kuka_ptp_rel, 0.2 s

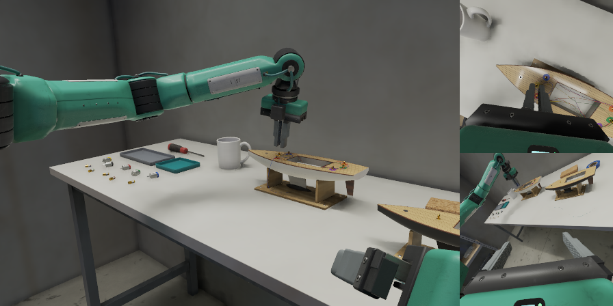R joints 44 21 -21 98 -88 87 -15, 608 -66 975, -2 90 -43, 89 -18 -42, 110. L joints 79 67 -67 71 -110 106 58, 594 659 933, -8 20 -98, 84 -51 -17, 8. Torso joints 535. Camera 477 -300 1153, -2 97 -25, 100 1 -4

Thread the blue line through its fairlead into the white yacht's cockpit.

L: PTP_REL {A1 -1.24, A2 -0.08, A3 2.37, A4 -0.26, A5 1.61, A6 -0.16, A7 18.51}
L: GRIP(9.0)
